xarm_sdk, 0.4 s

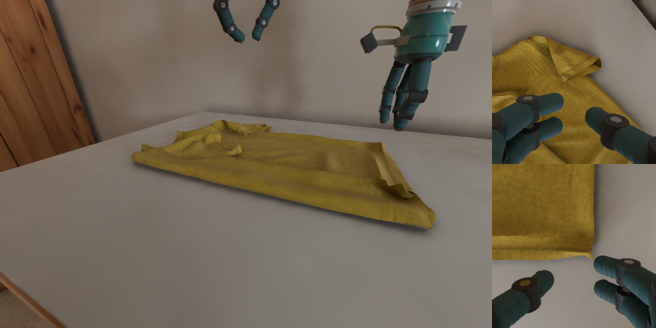R 610 -63 869, -1 0 -100, 100 6 -1, 34, tips 0 -26 146, 12 25 147, -12 25 147. L 580 213 1008, 18 3 -98, 67 -74 10, 18, tips 0 18 143, 12 -17 145, -12 -17 145. Base. Head 24 26. Camera 181 37 948, 82 37 -44, 41 -91 0
right.set_servo_cartesian([610.2, -63.3, 869.4, -179.5, 0.1, 93.3])
right.set_gripper_position(227)
right.move_thumb(0.0, -26.0, 145.6)
right.move_index(11.5, 24.8, 146.9)
right.move_middle(-11.5, 24.8, 146.9)
left.set_servo_cartesian([579.8, 212.6, 1007.7, 174.3, -9.1, 43.1])
left.set_gripper_position(121)
left.move_thumb(0.0, 18.2, 143.2)
left.move_index(11.5, -16.8, 145.0)
left.move_middle(-11.5, -16.9, 145.1)
base.move(0.0, 0.0, 0.0)
head.move(24.0, 25.8)

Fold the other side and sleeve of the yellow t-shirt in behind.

right.set_servo_cartesian([614.5, -59.5, 861.7, -180.0, 0.0, 91.8])
right.set_gripper_position(226)
right.move_thumb(0.0, -25.8, 145.7)
right.move_index(11.5, 24.7, 146.9)
right.move_middle(-11.5, 24.7, 146.9)
left.set_servo_cartesian([589.1, 219.5, 964.2, 175.0, -4.2, 52.4])
left.set_gripper_position(204)
left.move_thumb(0.0, 24.4, 145.8)
left.move_index(11.5, -23.0, 146.4)
left.move_middle(-11.5, -23.1, 146.5)
